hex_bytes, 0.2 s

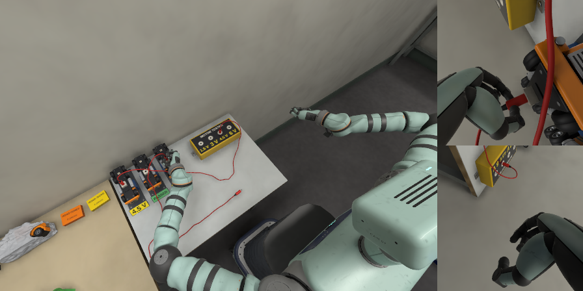R 372 743 600, -5 43 90, -100 -3 -4, 17, tips 14 19 90, 14 60 92, 5 37 63. L -237 847 402, -83 43 35, -35 8 -93, 2, tips 15 -27 90, 16 -47 92, 5 -38 52. Base. Camera 1744, 1 88 48, 100 -1 0

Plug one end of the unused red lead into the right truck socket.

800800800800800800C93800800800800800800800800800800800800800800800EFD80B8228037F37D3802800800800800800800
